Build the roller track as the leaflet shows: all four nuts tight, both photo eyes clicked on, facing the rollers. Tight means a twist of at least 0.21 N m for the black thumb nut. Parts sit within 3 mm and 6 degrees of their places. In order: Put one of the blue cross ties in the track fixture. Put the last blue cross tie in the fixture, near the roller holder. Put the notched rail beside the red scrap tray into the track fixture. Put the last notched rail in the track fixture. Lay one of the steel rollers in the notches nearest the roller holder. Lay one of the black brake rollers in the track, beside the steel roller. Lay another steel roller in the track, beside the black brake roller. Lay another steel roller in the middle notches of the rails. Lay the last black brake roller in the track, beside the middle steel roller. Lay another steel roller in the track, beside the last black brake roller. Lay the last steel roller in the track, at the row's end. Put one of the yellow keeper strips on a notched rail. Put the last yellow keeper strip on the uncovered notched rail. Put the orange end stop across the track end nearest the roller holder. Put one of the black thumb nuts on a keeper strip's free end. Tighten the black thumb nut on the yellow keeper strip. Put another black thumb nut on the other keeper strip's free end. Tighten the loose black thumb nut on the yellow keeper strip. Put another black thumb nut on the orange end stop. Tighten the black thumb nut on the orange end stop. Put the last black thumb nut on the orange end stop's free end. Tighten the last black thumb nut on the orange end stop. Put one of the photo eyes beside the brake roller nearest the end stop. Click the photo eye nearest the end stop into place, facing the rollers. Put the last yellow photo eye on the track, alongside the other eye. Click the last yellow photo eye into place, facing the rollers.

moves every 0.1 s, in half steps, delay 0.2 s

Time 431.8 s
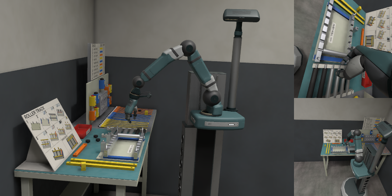C511 R483625706514588545436543436013t515527625i515566625m507543574e562514709

R509500533492534514500
R509498533489534514500
R510498536489536514500
R510498536489534514500
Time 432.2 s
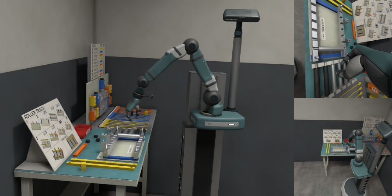C511 R485625712515592535418532452013t515527625i515566625m507543574e566511712

R511500534489534514500
R511500534489534514500
R512500536489534514500
R511498537489532514500
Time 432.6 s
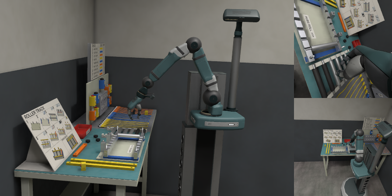C511 R487625718513596524406520471013t515527625i515566625m507543574e571509715

R511498537488532516500
R512502536488532516500
R512510533489530514500
R510524529490526512500
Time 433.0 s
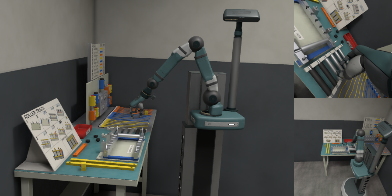C511 R489625725507599513401508493013t515527625i515566625m507543574e575508717

R505552519493518509500
R503574512
R501574506499502502500
R500554503
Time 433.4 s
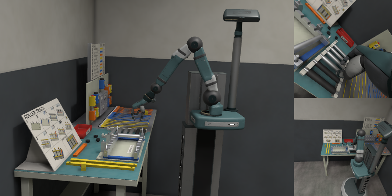C511 R490632729501600505400500509013t515527625i515566625m507543574e573509719

R502528501500500500500
hold
hold
hold
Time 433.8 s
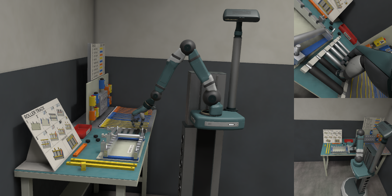C511 R490642730501600505400500509013t515527625i515566625m507543574e563513721

hold
R498528499
R498554499
R498556499
R500538500
R503522500
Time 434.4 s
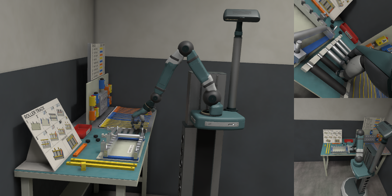C511 R490647730501600505400500509013t515527625i515566625m507543574e559516721

R500514500
hold
R500502500
Ri500502501
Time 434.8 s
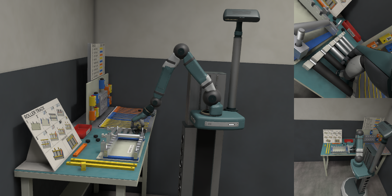C511 R490653730501600505400500509013t515527625i515566625m507543574e554520722

hold
hold
hold
Rt500506500i500495500
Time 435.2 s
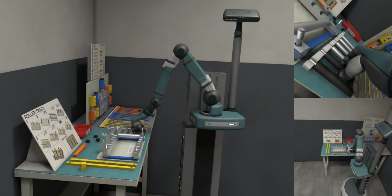C511 R490653730500600505400500509013t515527625i515566626m507543574e554520722

Ri500494500
Rt500506500i500493500
Rt501506498i501494498m500500499
Rt501512496i502488496m500500497
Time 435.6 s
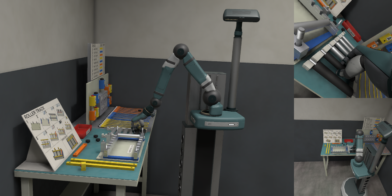C511 R490653730501600505400500509010t515529625i515564626m507543574e554520722

Rt502517494i503483493
Rm500500497
Rt502517495i503483494m500500497
Rt501517495m500500497
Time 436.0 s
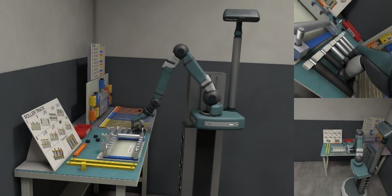C511 R490653730501600505400500509008t515530624i515563626m507544572e554520722

Rm500500497
hold
Rm500500497
hold
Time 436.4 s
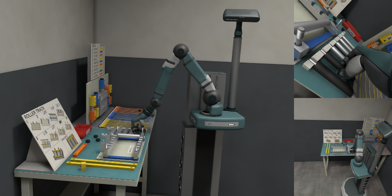C511 R490653730501600505400500509008t515530624i516562625m507544568e554520722

Rm500500497
hold
R498494499
R498486499m500501498
R500468500
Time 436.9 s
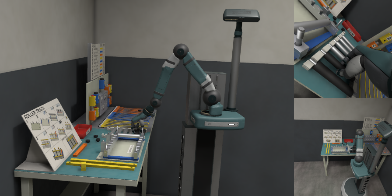C511 R490653730501600505400500509008t515530624i516562625m507544564e554520722

R500448500
R501420498
R500404497
R498404493501496498500
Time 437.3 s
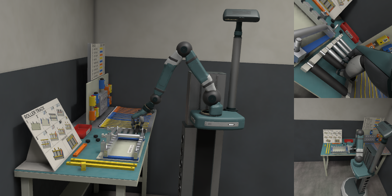C511 R490646730501600505400500509009t515530624i516562625m507545563e558516722

R496418489504490495500
R492444478507482491500
R491468470510474488500
R487486462512470484500
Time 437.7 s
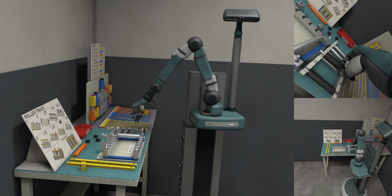C511 R490628728502600507400502505009t515530624i516562625m507545563e573508719

R487494459512466484500t503518495
R488500457512466484500
R488500454512464484500
R488500454512464484500
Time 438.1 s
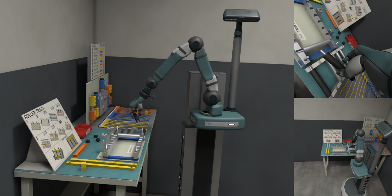C511 R488625721510598517402513483008t515531625i516562625m507545563e574508716

R488500454511466486500
R489500456511466486500
R489500456511464486500
R489500456511464486500
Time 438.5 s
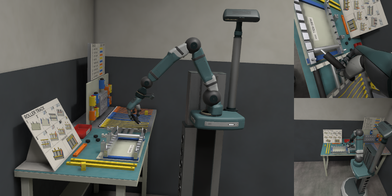C511 R486625713514595528411525461008t516531625i516563626m507545563e570510714

R491500454510464488500
R491500454510464488500
R491500457508464486500
R491502457508464486500
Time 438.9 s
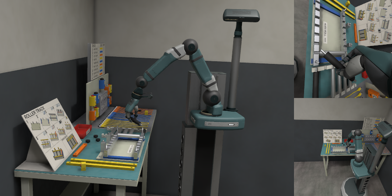C511 R484625705514591539427536443008t516531625i516563626m507545563e565512711

R491500457508464486500
R493500458508464486500
R493500458507464488500
R493502458507464488500
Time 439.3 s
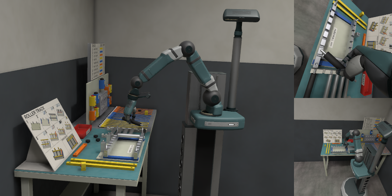C511 R482625697512587549448547429008t516531625i516563626m507545563e560515707

R493500458507464488500
R491500460506466487500
R493504461506466487500
R493516467504470488500
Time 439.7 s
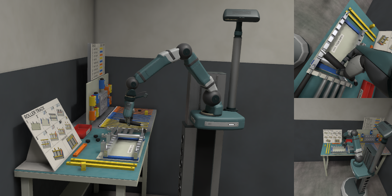C511 R480625689506583556472555421008t516531625i516563626m507545563e555519702

R494530475503478493500
R497552485501486496500
R499564492
R500558497
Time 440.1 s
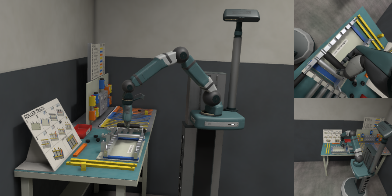C511 R478630683501581559491559419008t516531625i516563626m507545563e550524698

R500540500500500500500
R502520501
hold
hold
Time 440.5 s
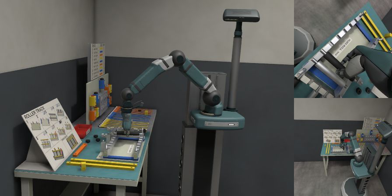C511 R478640682500581559493559420008t516531625i516563626m507545563e545529696

hold
R500500500
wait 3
R500504500499500502500
R500510500
R502514501499500502500
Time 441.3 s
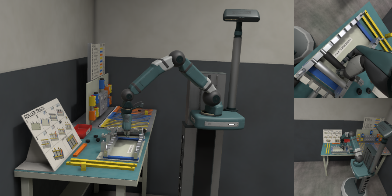C511 R478641682500581559493559419008t516531625i516563626m507545563e545529696

R500514500
R500512500499500502500
R501512498
R501512498
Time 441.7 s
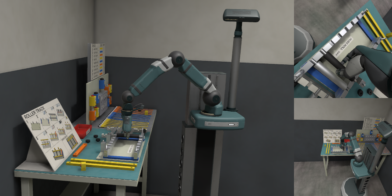C511 R478644682499581559492558419008t516531625i516563626m507545563e544530696

R500512500
hold
R500502500
hold
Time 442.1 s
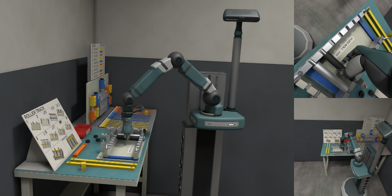C511 R478646682499581559492558419008t516531625i516563626m507545563e543531695

hold
hold
R500500500t501509498i501492498
Rt499500500i500499500
Rt500498500i500502500
Rt500496500i500504500
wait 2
Ri499500500m500499505
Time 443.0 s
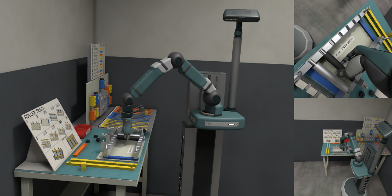C511 R478647682499581559492558419012t515528625i516565626m507545563e543531695

Rt500501500m500499506
Rm500500506
Rm500500504
R501498498m499501504
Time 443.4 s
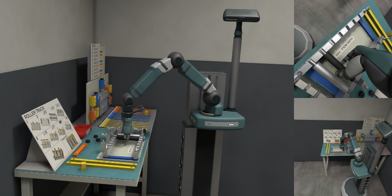C511 R478647682499581559492558419014t515526625i515567626m507544568e543531695

R499494494500498500500m499500502
R501482493t500500499m500500502
R499468494m500500502
R500464497m500500502
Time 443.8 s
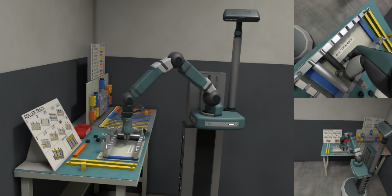C511 R478646682498581559492558419014t515527625i515567626m506544571e543531695

R498468499m500500502
R500480500
hold
hold
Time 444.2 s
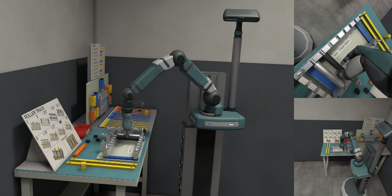C511 R478639681498581559492558419014t516527624i515567626m506544574e546529695

hold
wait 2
R500478500
R500456500
R498438506499504502500
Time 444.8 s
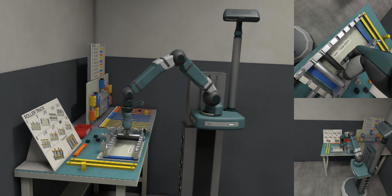C511 R478639681498581559492558419014t516527624i515567626m506544574e546528696

R494436513499512504500
R486456524497522507500
R480480535495532509500
R476496542494536511500
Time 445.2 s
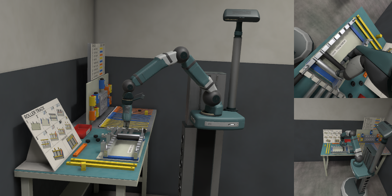C511 R477627683500582558487557419014t516527624i515567626m506544574e551524698

R475498544493538512500
R478498544493538512500
R478498544493536512500
R475500544492536514500
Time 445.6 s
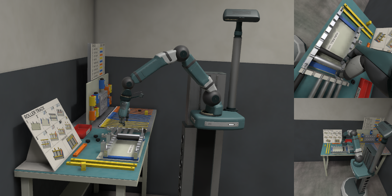C511 R473625691508584553462552423014t516527624i515567626m506544574e551522702

R476500542492536514500
R478498544492536514500
R479498545492536514500
R478498547490536512500
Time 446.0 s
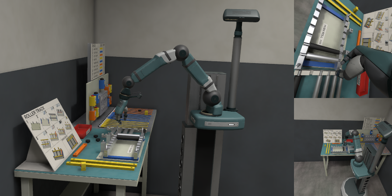C511 R468625699513588546439543434014t516527624i515567626m506544574e552521706

R478498547490534512500
R479500545490534512500
R479500545490534512500
R479498545489534514500
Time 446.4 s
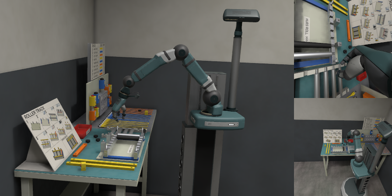C511 R464625708515592536421533449014t516527624i515567626m506544574e552521710

R478498547489534514500
R479498545489532514500
R479500545489532514500
R481500546489532514500
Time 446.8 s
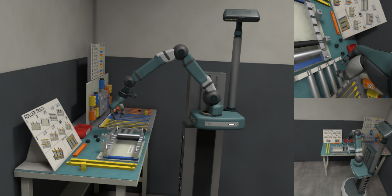C511 R459625716514596525408522468014t516527624i515567626m506544574e552521714

R481500546489532514500
R481498546488532516500
R481500546488530516500
R483510543489528514500
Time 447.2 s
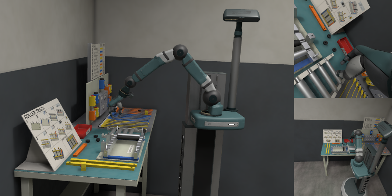C511 R455625725509599514401511489014t516527624i515567626m506544574e551521718

R486524537490524512500
R490552525493516509500
R494574513496508505500
R499574507
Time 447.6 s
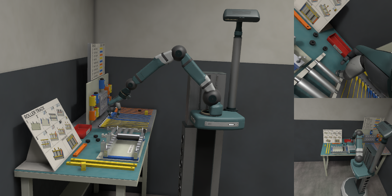C511 R451628732502600505400502507014t516527624i515567626m506544574e550522721

R500556503
R502530501500500503500
hold
hold
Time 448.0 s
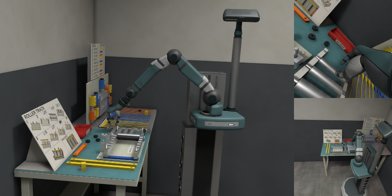C511 R451642733501600504400501509014t516527624i515567626m506544574e544528723

hold
hold
R500528500
R500554500
R498556499
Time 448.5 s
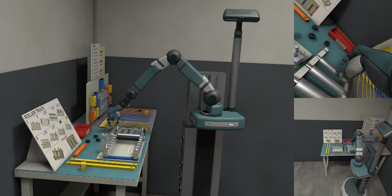C511 R451642733500600504400500509014t516527624i515567626m506544574e543529723

R498538499
R501520498500500500500
R502512501
R500506500
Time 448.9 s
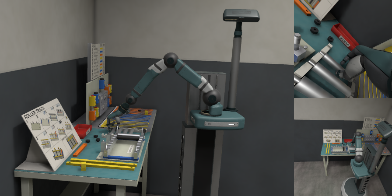C511 R451652733500600504400500509014t516527624i515567626m506544574e539534724

hold
Rt499499501
hold
hold
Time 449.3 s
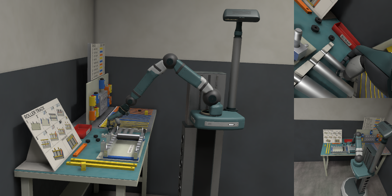C511 R451653733500600504400500509013t515528624i515567626m506544574e538535724

hold
Rt500505500i500493499
hold
Rt500503500i500494500
Rt501506498i501494498m500500499
Rt501512496i502489496m500500497
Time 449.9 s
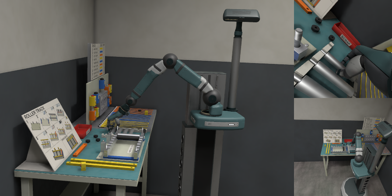C511 R451653733500600504400500509010t515530625i515564626m506544574e538535724

Rt502517494i503484494
Rm500500497
Rt501516495m500500497
Rm500500497
Rm500500497
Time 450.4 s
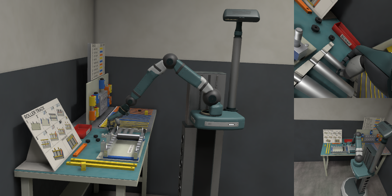C511 R451653733500600504400500509008t515531624i516563625m506544571e538535724

hold
Rm500500497
hold
Rm500500497
R500498500
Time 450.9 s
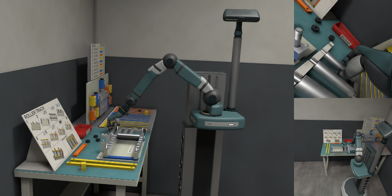C511 R451653733500600504400500509008t515531624i516563625m507544567e538535724

R500494500
R500484500m500501498
R500466500
R500446500
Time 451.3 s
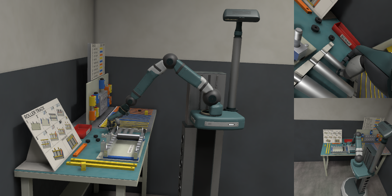C511 R451653733500600504400500509008t515531624i516563625m507544564e538535724

R500418500
R501400498
R505402491502496497500
R507420482505490494500
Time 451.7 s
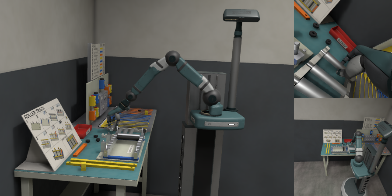C511 R451643733500600504400500509008t515531624i516563625m507545562e543530723

R511448470507482491500
R514472460510476488500
R519488451511472483500
R518496448511468483500
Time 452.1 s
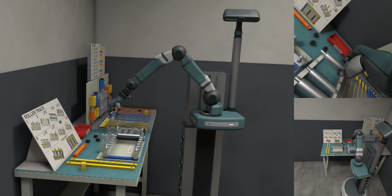C511 R452627730503600507400503503008t515531624i516563625m507545562e551522721

R518498445512468484500
R520500447511466486500
R521500445511466486500
R521500445510466485500
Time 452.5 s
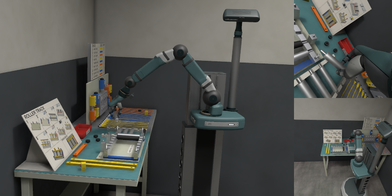C511 R456625721511598517403514482008t515531624i516563625m507545562e552521717

R519498444510466485500
R519500444510466485500
R521500445510464485500
R522500446510464485500
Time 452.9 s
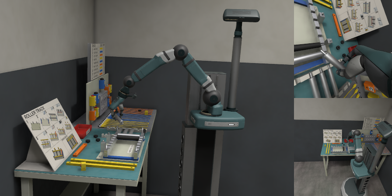C511 R461625710516595528412526461008t515531624i516563625m507545562e551521712

R521500445508464486500t503515496
R522500446508464486500
R522500446508464486500
R524500445508464486500
